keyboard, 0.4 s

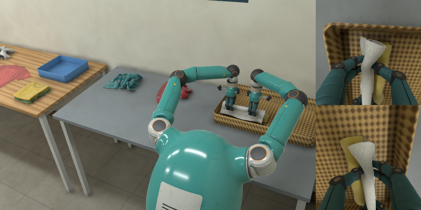R 431 1078 1432, -1 100 0, -52 0 -85, 9, tips 0 -14 145, 12 12 146, -12 13 146. L 320 1078 1499, 0 100 0, 52 0 86, 7, tips 0 12 144, 12 -13 146, -12 -13 146. Base. Camera 1153, -5 56 82, 100 10 0

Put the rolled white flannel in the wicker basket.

R> a2 f9 s3 x9 L> a1 f9 s3 x7
